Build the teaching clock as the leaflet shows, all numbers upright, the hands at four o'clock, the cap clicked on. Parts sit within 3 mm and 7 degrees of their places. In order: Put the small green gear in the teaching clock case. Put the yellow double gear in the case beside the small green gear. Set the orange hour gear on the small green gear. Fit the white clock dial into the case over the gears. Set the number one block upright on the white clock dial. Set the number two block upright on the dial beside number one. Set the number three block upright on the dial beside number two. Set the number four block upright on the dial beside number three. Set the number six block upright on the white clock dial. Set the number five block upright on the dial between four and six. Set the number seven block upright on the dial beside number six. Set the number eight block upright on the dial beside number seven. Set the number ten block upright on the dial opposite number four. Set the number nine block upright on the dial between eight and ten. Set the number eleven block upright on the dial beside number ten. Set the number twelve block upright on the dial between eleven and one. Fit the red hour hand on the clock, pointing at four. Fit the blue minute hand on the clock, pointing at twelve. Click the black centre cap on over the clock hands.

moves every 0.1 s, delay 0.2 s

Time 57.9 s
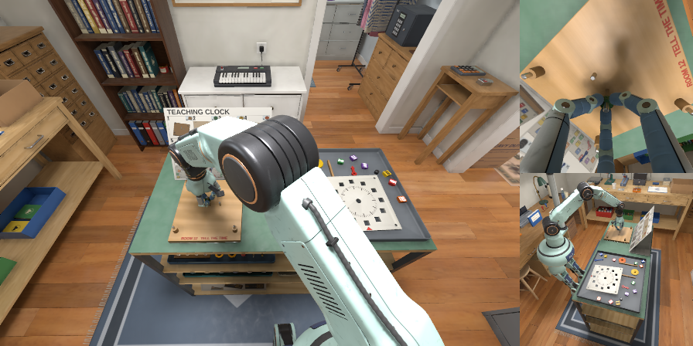C550 R451662351501600504409503458014t500486646i513506646m485507647e502550296 E500550

R500513500
R500508500
hold
hold
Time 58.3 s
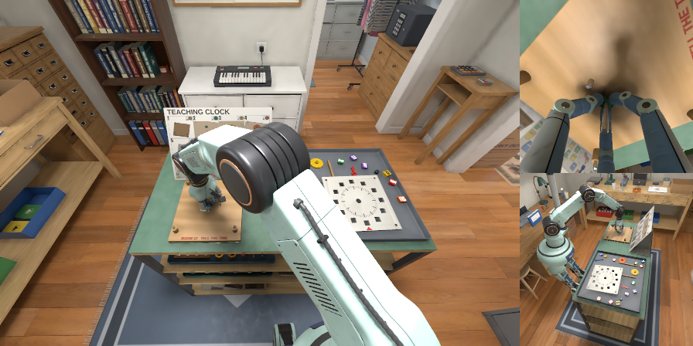C550 R451669351501600504410503458014t500486646i513506646m485507647e500555298 E500550

Rt500505498i495497498m504497498
Rt500502499i498499499m501499499
Rt500499500i501501500m499501500
Rt500497500i503502500m498502500
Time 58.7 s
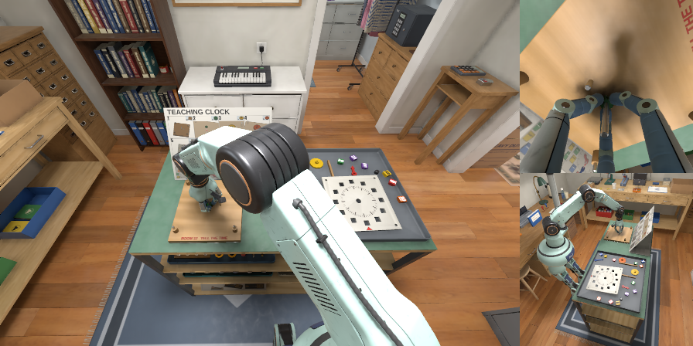C550 R451669351501600504409503458014t500486646i513506646m485507647e500555298 E500550

Rt500496500i504502500m497502500
hold
hold
Rt500499500i502501500
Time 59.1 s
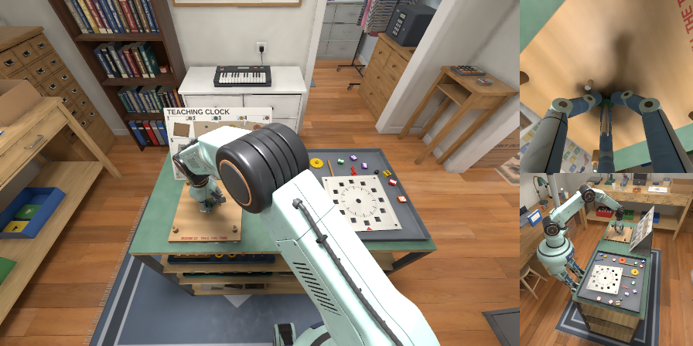C550 R451669351501600504409503458020t500483646i515508646m483509647e500555298 E500550

R500499500t500497500i503502501m498501500
R500492500i503502501
R502482501i501501501m500501500
R513473506
R527470513
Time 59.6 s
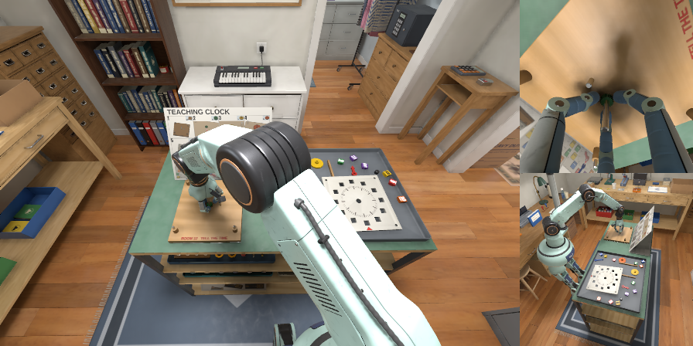C550 R451667351501600504409503458027t500479646i519510646m481510647e500554297 E500550

R542480521500499500500
R552494526499499500500
R558500529
R558500529499500500500
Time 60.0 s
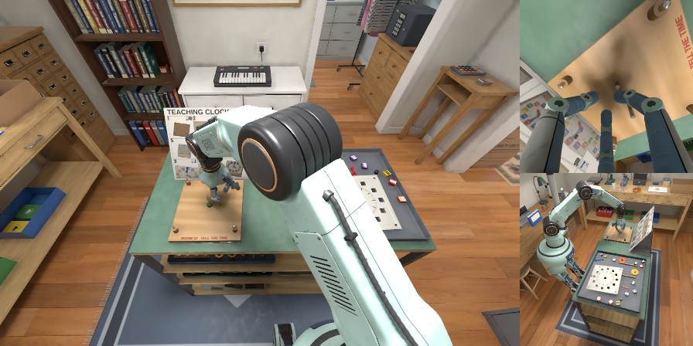C550 R465657358501600504410503457027t500479646i519510647m481511647e508547298 E500550

R557500528499499500500
R557500528
R557500529
R557500529
